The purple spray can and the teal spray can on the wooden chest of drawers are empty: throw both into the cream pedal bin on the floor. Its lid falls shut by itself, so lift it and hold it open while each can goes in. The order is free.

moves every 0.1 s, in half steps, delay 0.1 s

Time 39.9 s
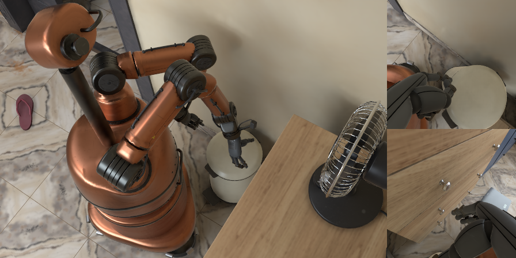C563 R513901426555582515470537412080t512489603i517589604m503589605r489590602e465785433 L469940476580546462527415454000t527435580i524408602m504467554r492468549e473832491

Lt494540526i496502501m500491534r500501523
Lt490563524i495503502m499465549r499483547
Lt489559514i495503502m499445541r498453549
Lt489544500m499451520r498446532
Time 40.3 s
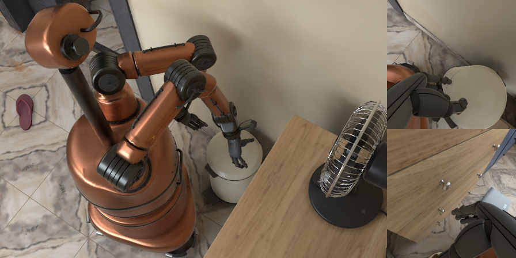C563 R513901426555582515470537412080t512489603i517589604m503589605r489590602e465785433 L469940476580546462527415454049t519487607i519410604m504441602r491457594e473832491

Lt493523496
Lm500488499r500482499
Lr500488498
hold
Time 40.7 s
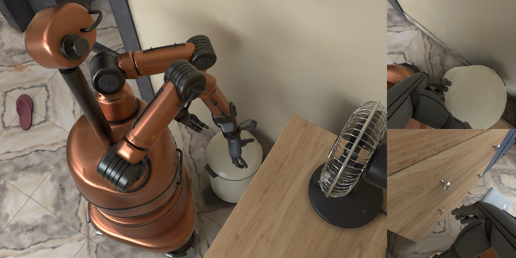C563 R513901426555582515470537412080t512489603i517589604m503589605r489590602e465785433 L469940476580546462527415454080t513509604i517411604m503412605r490417603e473832491

hold
hold
hold
hold
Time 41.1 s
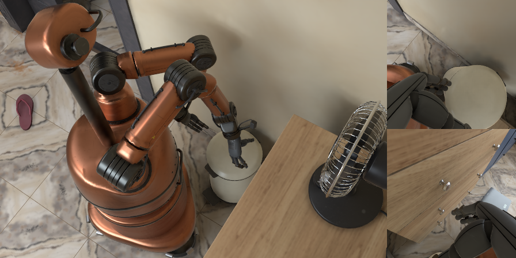C563 R513901426555582515470537412080t512489603i517589604m503589605r489590602e465785433 L469940476580546462527415454080t512510603i517411604m503410605r490410602e473832491

hold
hold
hold
hold
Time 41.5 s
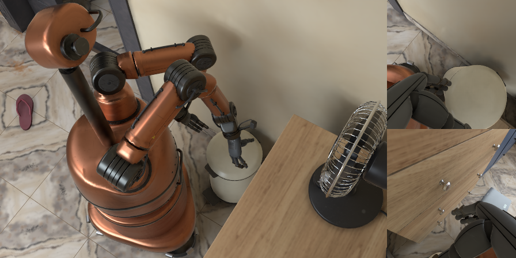C563 R513901426555582515470537412080t512489603i517589604m503589605r489590602e465785433 L469940476580546462527415454080t512510603i517411604m503410605r490410602e473832491

hold
hold
hold
hold
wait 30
done
